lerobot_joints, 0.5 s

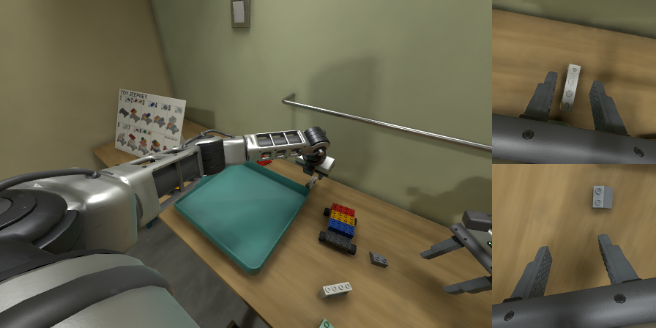R joints 59 43 -56 85 -94 96 -83, 466 -205 843, -16 30 -94, 87 49 1, 55. L joints 70 20 -75 65 -128 66 39, 646 116 825, 48 -6 -87, -12 -99 0, 39. Torso joints 359. Base. Head 35 38. Camera 111 49 1245, 64 45 -62, 57 -82 0
{"right_j1.pos": 58.5, "right_j2.pos": 42.6, "right_j3.pos": -55.8, "right_j4.pos": 85.0, "right_j5.pos": -93.6, "right_j6.pos": 96.4, "right_j7.pos": -83.0, "right_grip.pos": 50, "left_j1.pos": 69.9, "left_j2.pos": 20.4, "left_j3.pos": -74.8, "left_j4.pos": 65.0, "left_j5.pos": -128.3, "left_j6.pos": 65.7, "left_j7.pos": 39.5, "left_grip.pos": 36, "t1.pos": 359.4, "forward.pos": 0.0, "left.pos": 0.0, "turn_left.pos": 0.0, "pan.pos": 35.0, "tilt.pos": 38.1}

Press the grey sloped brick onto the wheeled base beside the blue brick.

{"right_j1.pos": 62.6, "right_j2.pos": 35.4, "right_j3.pos": -60.4, "right_j4.pos": 78.7, "right_j5.pos": -95.4, "right_j6.pos": 101.2, "right_j7.pos": -102.0, "right_grip.pos": 50, "left_j1.pos": 69.9, "left_j2.pos": 20.4, "left_j3.pos": -74.8, "left_j4.pos": 65.0, "left_j5.pos": -128.3, "left_j6.pos": 65.7, "left_j7.pos": 39.5, "left_grip.pos": 36, "t1.pos": 359.4, "forward.pos": -0.1, "left.pos": 0.0, "turn_left.pos": 0.0, "pan.pos": 35.0, "tilt.pos": 38.1}
